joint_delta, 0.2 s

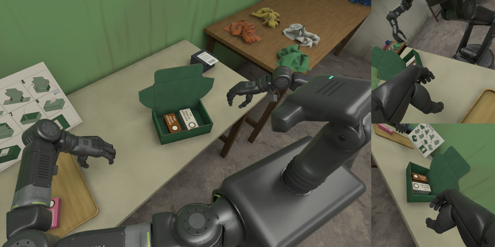R joints 69 77 -66 122 88 -50 -4, 420 -243 948, 7 8 -99, 68 72 10, 29, tips 15 25 124, 21 68 125, 4 69 125, -12 69 121, -28 72 109. L joints 74 71 -70 87 121 -89 -88, 407 373 924, 1 -1 -100, 21 98 -1, 66, tips 15 -6 124, 21 -87 125, 4 -87 125, -12 -87 121, -27 -90 109. Torso joints 272. Base. Camera -15 330 1644, 49 -36 -79, -48 -87 10

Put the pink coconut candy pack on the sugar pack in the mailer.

R500500500500500499501499t500500500i500500500m500499500r500500500l500500500 L491533496451503461423499t500500500i500500500m500500500r500500500l499499500 B500500500
